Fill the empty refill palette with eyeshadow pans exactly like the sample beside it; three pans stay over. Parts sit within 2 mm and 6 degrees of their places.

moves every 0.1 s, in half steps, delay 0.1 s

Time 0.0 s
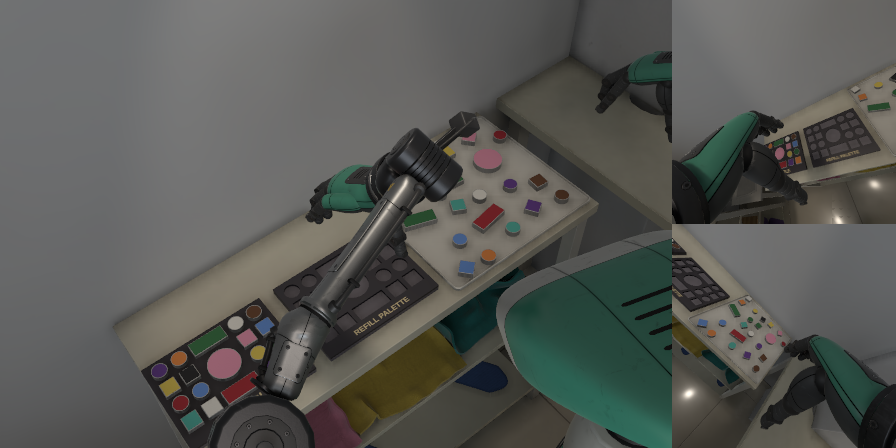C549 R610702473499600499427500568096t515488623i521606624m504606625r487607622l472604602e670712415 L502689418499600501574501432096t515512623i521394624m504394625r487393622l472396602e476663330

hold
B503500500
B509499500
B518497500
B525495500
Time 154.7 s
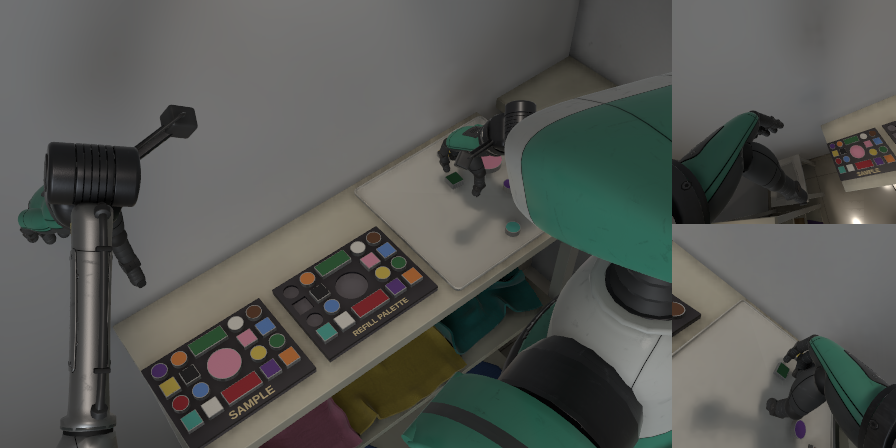C549 R549754500500600500443500582042t515507624i515586625m507544574r490540566l478539559e638680449 L432651383499600500574501432096t515512623i521394624m504394625r487393622l472396602e454649294

R557500576
R548502564
R537506549
R523514531
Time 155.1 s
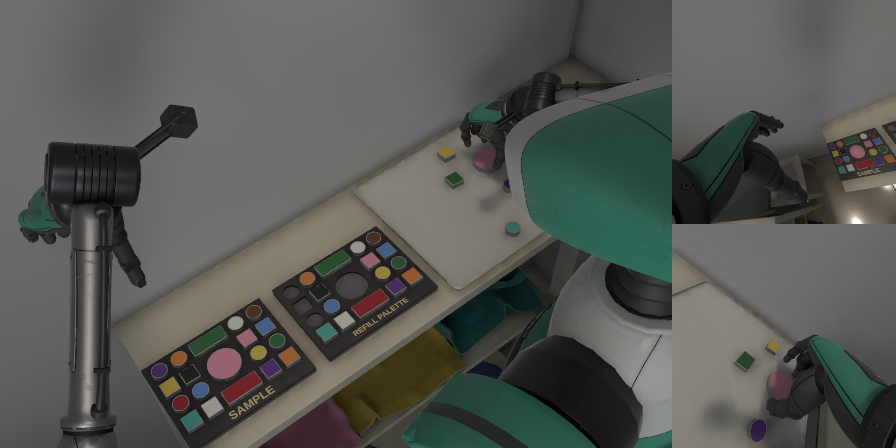C549 R560754515500600500443500582042t515507624i515586625m507544574r490540566l478539559e640675450 L432651383499600500574501432096t515512623i521394624m504394625r487393622l472396602e454649294

R513520516
R505516505
R502506500502498499500
R500500500
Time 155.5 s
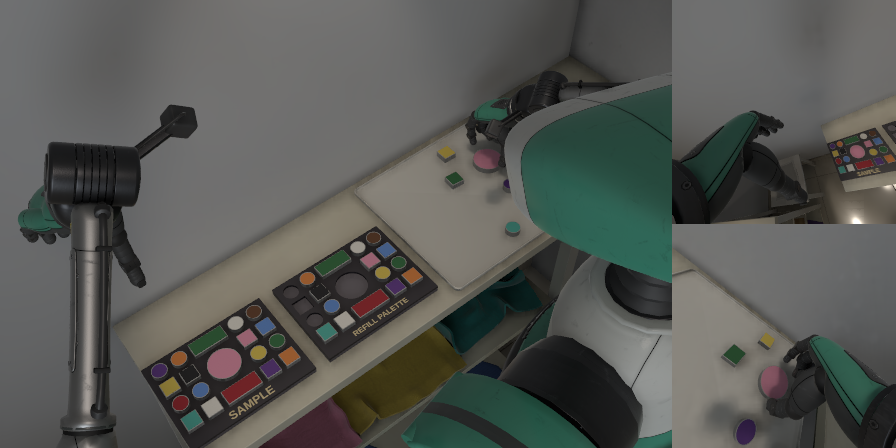C549 R563758519500600500443500582042t515507624i515586625m507544574r490540566l478539559e639677450 L432651383499600500574501432096t515512623i521394624m504394625r487393622l472396602e454649294

R500498500500500500500
hold
hold
hold
R500510500
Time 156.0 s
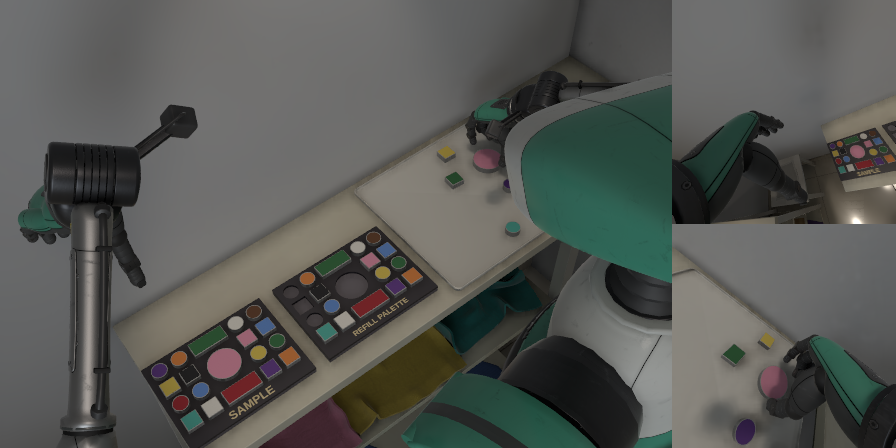C549 R563758519500600500443500582042t515507624i515586625m507544574r490540566l478539559e639677450 L432651383499600500574501432096t515512623i521394624m504394625r487393622l472396602e454649294

R502520500
R500522500
R500516500t500503500i500497500
R500510500t500505500i500495500
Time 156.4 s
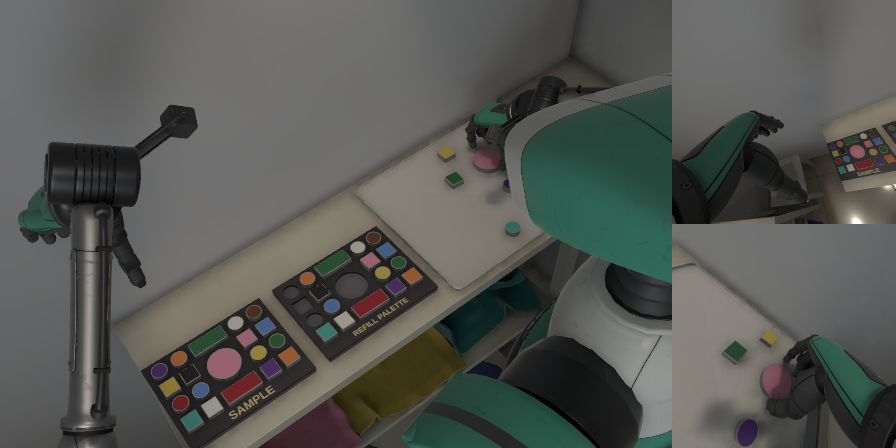C549 R563761519500600500443500582042t515507624i515586625m507544574r490540566l478539559e638679450 L432651383499600500574501432096t515512623i521394624m504394625r487393622l472396602e454649294

Rt500503500i500498500
Rt500504500i500496500
R500500500t500502500
Rt500504500i500495500
Rt500501500i500499500
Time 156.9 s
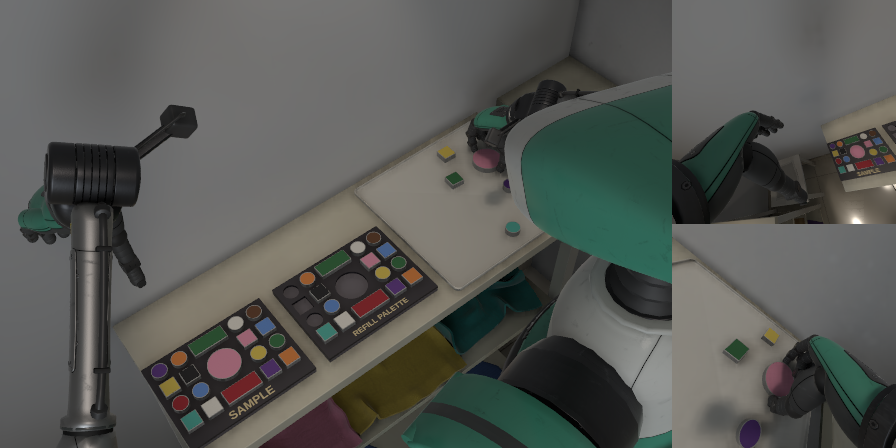C549 R563762519500600500443500582035t515512624i515581625m507544574r490540566l478539559e637680449 L432651383499600500574501432096t515512623i521394624m504394625r487393622l472396602e454649294

Rt501505500i501495500m500500499r500500499
Rt501510500i501491500m500500497r500500497l501500497
Rt501512499i501488499
R500498500m500500497r500500497
R500492500t501512499i501487498m500500497r500500497l501500498
R500482500m500500497l501500498
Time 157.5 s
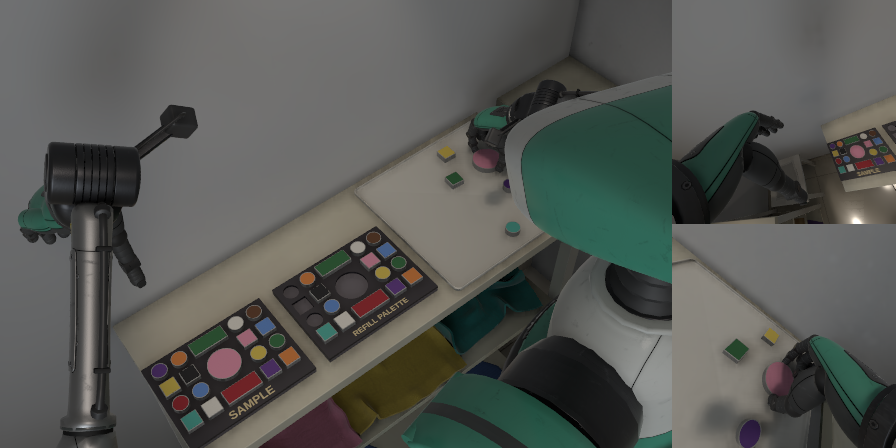C549 R563762519500600500443500582033t515514624i515579626m507544571r490540563l479539557e637680449 L432651383499600500574501432096t515512623i521394624m504394625r487393622l472396602e454649294

R497472497500498500500t500512499m500500497r500500497l500500498
R494468492500496500500
R481470479500490500500i501489499m500500497r500501497l500500498
R468478465500486500500
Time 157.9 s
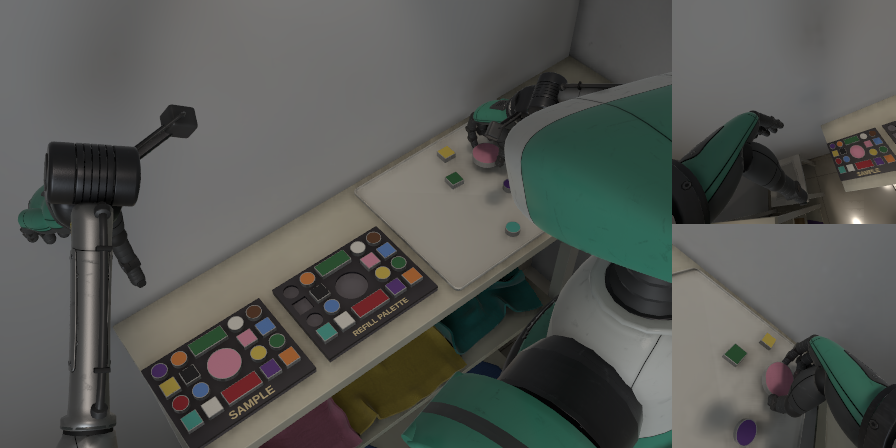C549 R562757518500600501441499581033t515513624i515579625m507544567r490540560l479540554e639677450 L432651383499600500574501432096t515512623i521394624m504394625r487393622l472396602e454649294

R449486448500482500500
R436492434500480500500m500501497r500501498l500501498e491506504
R427496423498480500500
R423496422500480502500
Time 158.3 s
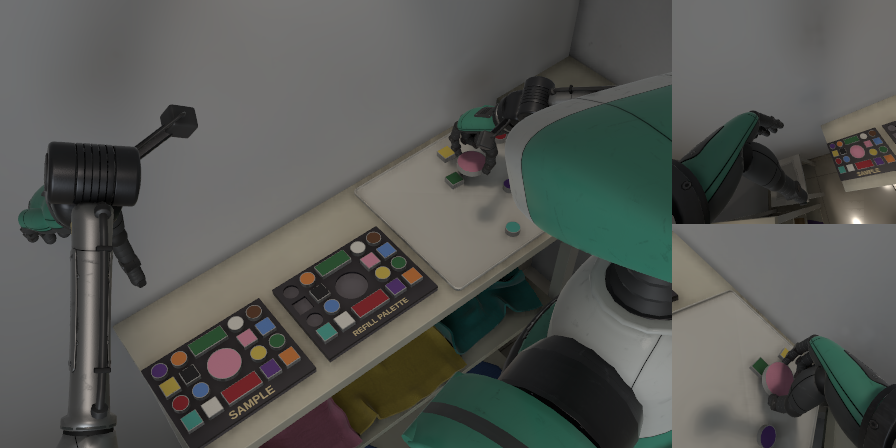C549 R552754508500600501432500573033t515514624i515579625m507544565r490541558l479540553e638676450 L432651383499600500574501432096t515512623i521394624m504394625r487393622l472396602e454649294

R421498420500480502500r499501499l500501499
R423500420500480500500
R423500420500480500500
R421498420500482502500
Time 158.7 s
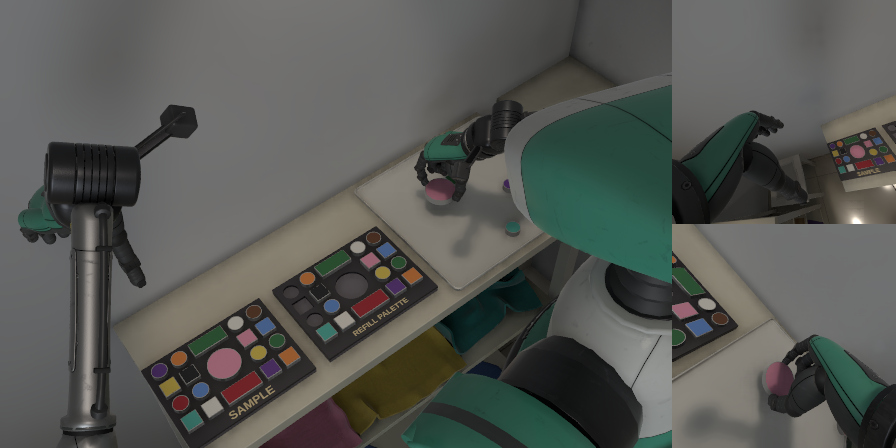C549 R535754491500600501422500562033t515514624i515579625m507545563r490542556l478541551e633684450 L432651383499600500574501432096t515512623i521394624m504394625r487393622l472396602e454649294

R421498420500482502500
R424498419500480500500
R423498420500480500500
R423498420500480500500
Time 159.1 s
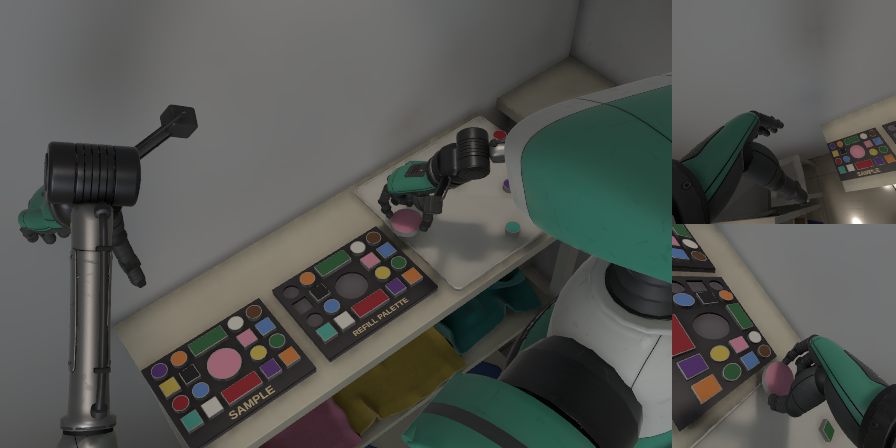C549 R518754474500600501413499550033t515514624i515579625m507545563r490542556l478541551e623693449 L432651383499600500574501432096t515512623i521394624m504394625r487393622l472396602e454649294

R425498423500480500500e438530492
R430500428500482502500e440524493
R441508440500482502500
R455516451500484500500
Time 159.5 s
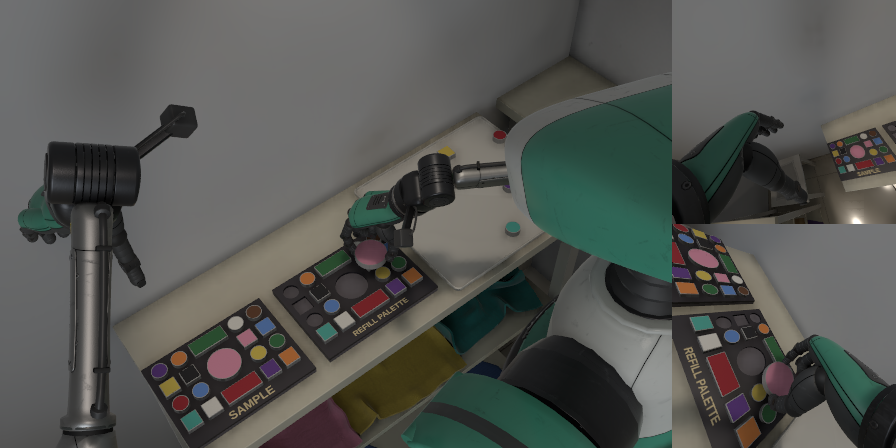C549 R502754457500600501407500537033t515514624i515579625m507545563r490542556l478541551e610700447 L432651383499600500574501432096t515512623i521394624m504394625r487393622l472396602e454648294

R471520470500488500500
R486520484500492502500
R495514495
hold
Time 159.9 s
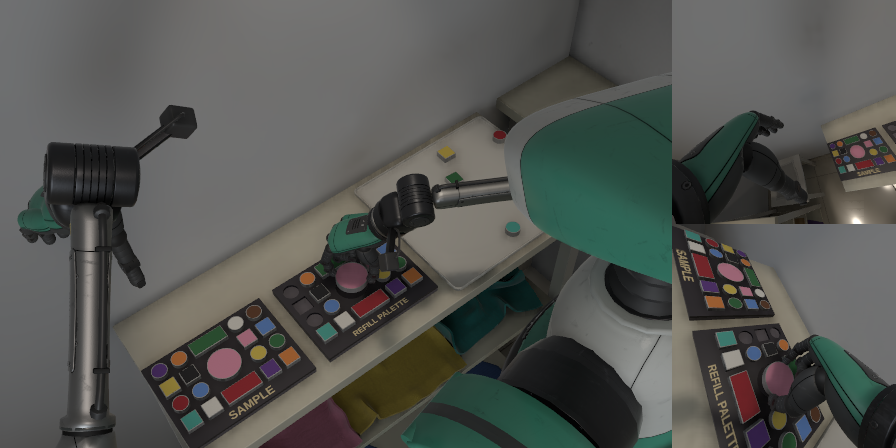C549 R495758450500600501404500528033t515514624i515579625m507545563r490542556l478541551e604703445 L432651383499600500574501432096t515512623i521394624m504394625r487393622l472396602e454649294

R500500500500500500500
hold
hold
R502506500
R502512500
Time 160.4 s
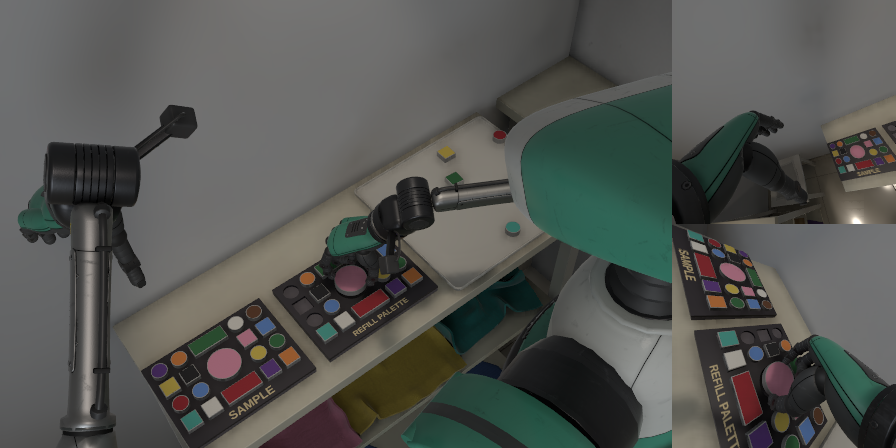C549 R495759449499600500404499528033t515514624i515579625m507545563r490542556l478541551e603704445 L432651383499600500574501432096t515512623i521394624m504394625r487393622l472396602e454649294

R500514500
R500510500
hold
hold
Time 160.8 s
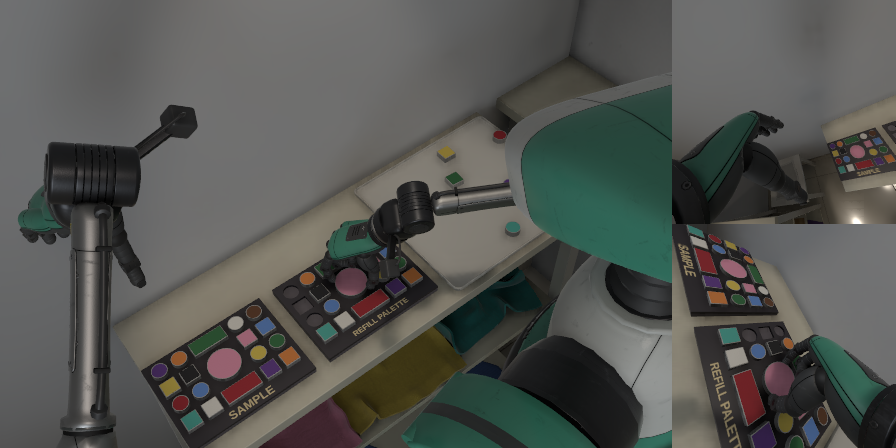C549 R495761450499600500404499528033t515514624i515579625m507545563r490542556l478541551e603704444 L432651383499600500574501432096t515512623i521394624m504394625r487393622l472396602e454649294

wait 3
R500500500
R500498498
hold
hold
R500500498t502513499r500501500
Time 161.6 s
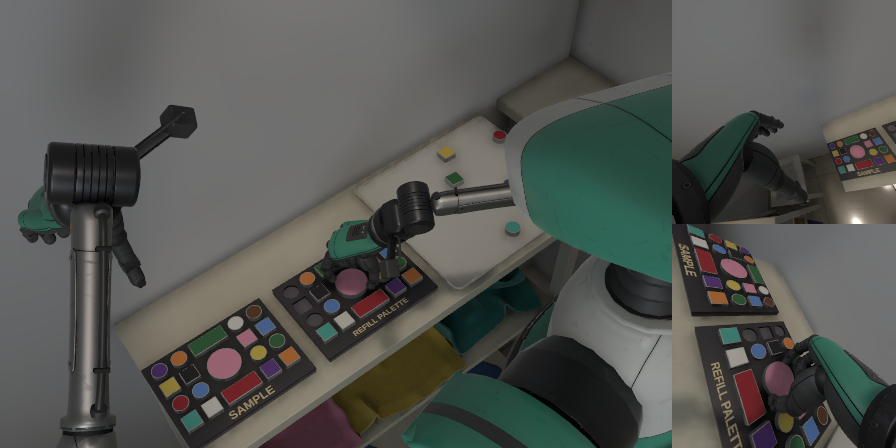C549 R495761449500600500404499528033t515514624i515579626m507545563r490542556l478541551e603704444 L432651383499600500574501432096t515512623i521394624m504394625r487393622l472396602e454649294

R500502498
hold
R500502500
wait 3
Rt500506499i500494499
R500498500t501500500i500499500
Rt500499500i500501500
R500496500t500498500i500502500
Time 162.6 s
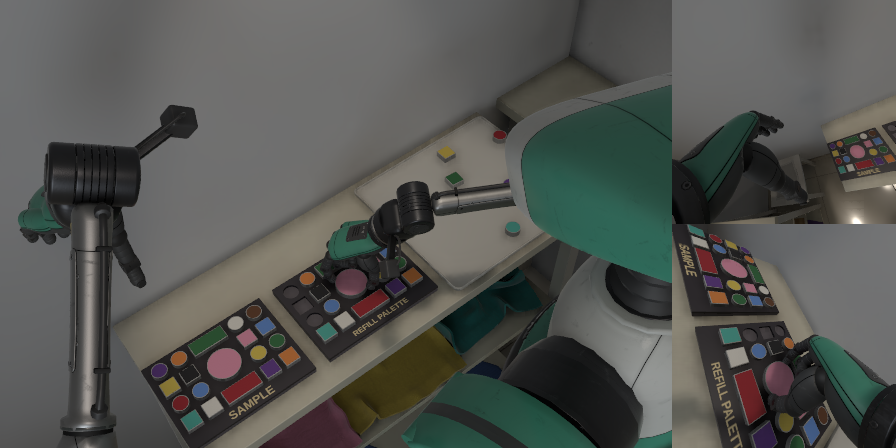C549 R495761449500600500404500528034t515513624i515580625m507545563r490543556l478541551e603704444 L432651383499600500574501432096t515512623i521394624m504394625r487393622l472396602e454649294

R500490500t499498500i500502500
R500484500t500497500i500503500
R501476502500502500500t500497500m500499503r500499502l500499501
R506472508500504500500t500504500i500497500m500499512r500497510l501498509
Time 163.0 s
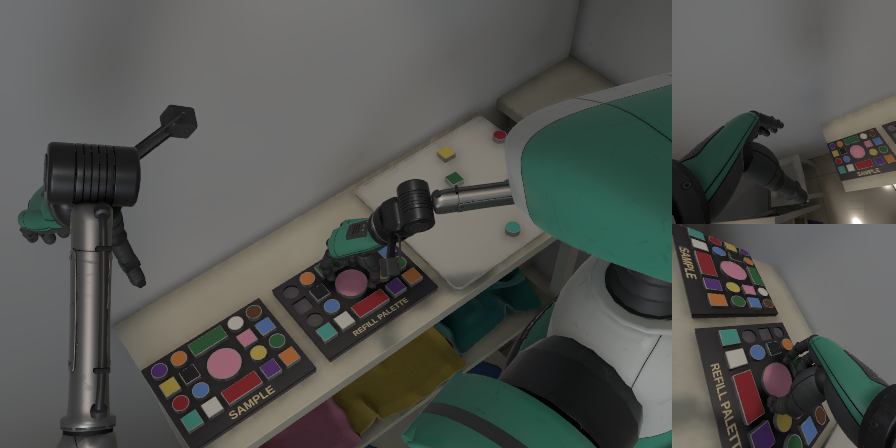C549 R495760449500600500404499528038t515511624i515583625m507545563r490543556l478541551e604704444 L432651383499600500574501432096t515512623i521394624m504394625r487393622l472396602e454649294

R514476524500510500500t500510500i500490500
R523482539500516500500t500512500i500488500
R537488557500520498500t500504500i500496500m499500501r500500502l500500502
R546492572500520498500t500499500i500498500m499500500
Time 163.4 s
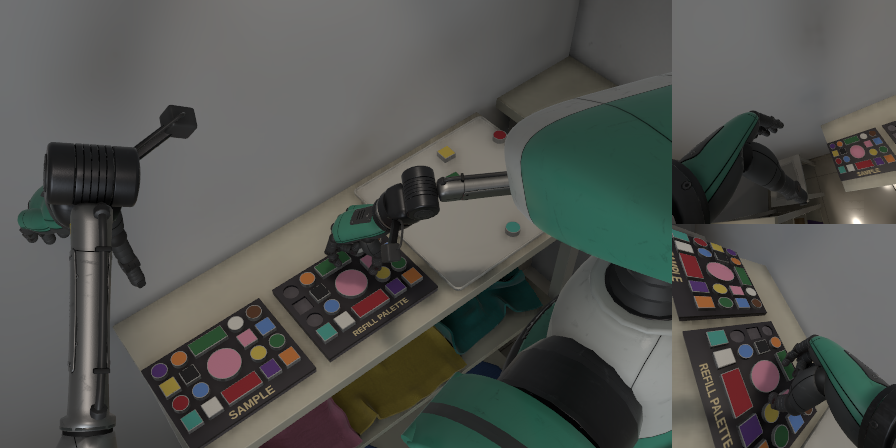C549 R498755454499600500406499534027t515518625i515575626m507544574r490540566l479539559e606702446 L432651383499600500574501432096t515512623i521394624m504394625r487393622l472396602e454649294

R552498579500520500500t500502500i500498500
R554500586500520500500i500494499
R556500587500520500500t500502500i500498500
R556500589500522500500t500502500i500497500
